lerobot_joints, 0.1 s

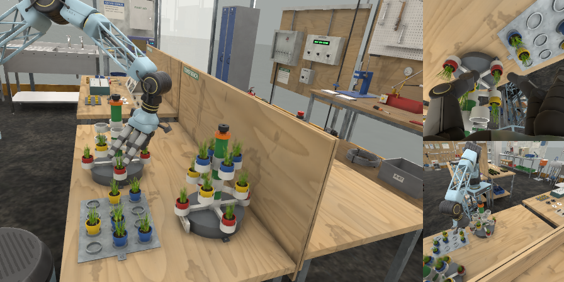R joints 30 46 -30 84 25 73 88, 529 -507 947, -11 25 -96, -91 -42 -1, 59, tips 0 -42 176, 30 125 157, 0 40 178, -30 125 157. Torso joints 475. Camera -15 -1368 1408, 69 62 -37, 69 -72 10
{"j1.pos": 30.0, "j2.pos": 46.0, "j3.pos": -30.0, "j4.pos": 84.4, "j5.pos": 25.3, "j6.pos": 72.6, "j7.pos": 88.3, "grip.pos": 39, "thumb_x.pos": 0.0, "thumb_y.pos": -42.3, "thumb_z.pos": 175.7, "index_x.pos": 30.3, "index_y.pos": 124.8, "index_z.pos": 156.7, "middle_x.pos": 0.0, "middle_y.pos": 40.3, "middle_z.pos": 177.9, "ring_x.pos": -30.3, "ring_y.pos": 124.6, "ring_z.pos": 156.8, "t1.pos": 474.9}

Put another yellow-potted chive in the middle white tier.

{"j1.pos": 33.1, "j2.pos": 45.7, "j3.pos": -30.3, "j4.pos": 88.5, "j5.pos": 24.7, "j6.pos": 69.2, "j7.pos": 82.8, "grip.pos": 39, "thumb_x.pos": 0.0, "thumb_y.pos": -42.1, "thumb_z.pos": 175.7, "index_x.pos": 30.3, "index_y.pos": 125.1, "index_z.pos": 156.4, "middle_x.pos": 0.0, "middle_y.pos": 40.6, "middle_z.pos": 177.9, "ring_x.pos": -30.3, "ring_y.pos": 124.7, "ring_z.pos": 156.7, "t1.pos": 474.9}
